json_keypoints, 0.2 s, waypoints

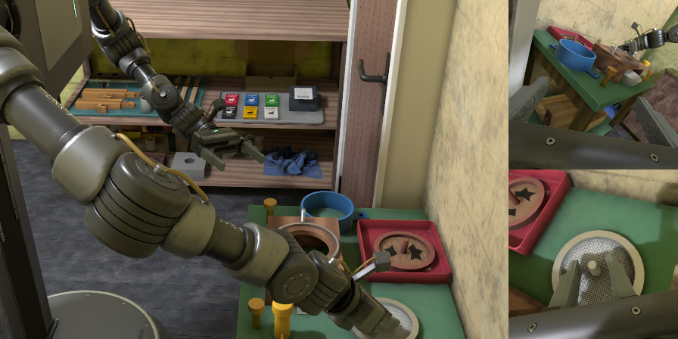R 714 -297 26, 61 39 -68, 54 -84 0, 33. L 444 145 61, 67 -74 -9, -71 -67 22, 110. Camera 525 -1077 793, -3 85 -52, 100 4 0
{"right": {"points": [640.5, -344.3, 108.4, 699.9, -274.6, 26.3, 728.6, -319.2, 26.5]}, "left": {"points": [363.9, 234.2, 72.1, 397.4, 101.9, 75.2, 490.0, 188.7, 46.8]}}

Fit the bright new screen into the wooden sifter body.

{"right": {"points": [640.7, -343.0, 108.5, 708.7, -286.6, 26.4, 720.8, -305.9, 26.5]}, "left": {"points": [363.9, 234.2, 73.0, 397.5, 102.0, 76.2, 490.1, 188.7, 47.7]}}
